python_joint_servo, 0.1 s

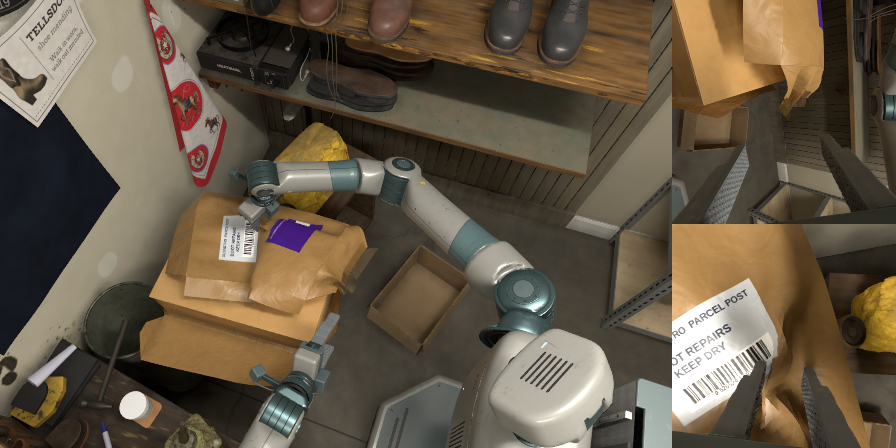R joints 70 41 -57 82 -117 98 -129, 739 -364 821, 20 -6 -98, -33 -94 -1, 40. L joints 102 32 -108 130 82 -19 -77, 432 -97 922, -5 -82 -56, 3 -56 82, 80. Torso joints 578. Camera 290 192 2000, 18 -46 -87, -94 -34 -2
right.servo_j([1.219, 0.724, -1.000, 1.425, -2.050, 1.706, -2.257])
right.gripper.move(0.040)
left.servo_j([1.775, 0.561, -1.893, 2.267, 1.432, -0.329, -1.349])
left.gripper.move(0.080)
torso.move(0.578)

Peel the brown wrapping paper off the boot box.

right.servo_j([1.215, 0.722, -1.009, 1.411, -2.054, 1.709, -2.263])
right.gripper.move(0.032)
left.servo_j([1.776, 0.560, -1.894, 2.265, 1.438, -0.329, -1.353])
